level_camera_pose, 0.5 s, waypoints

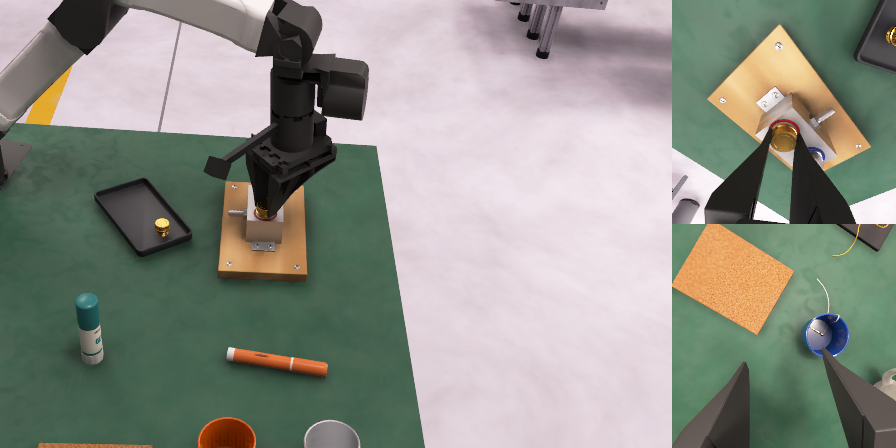R -228 669 336, 36 92 15, 69 -16 -71, 75. L -19 704 887, 6 100 4, -65 1 76, 25. Camera 776, 7 63 77, 99 -11 0
R443667334536592515569484429075 L495676472506600504435501576025

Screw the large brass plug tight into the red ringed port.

L495676472506600497531501595022
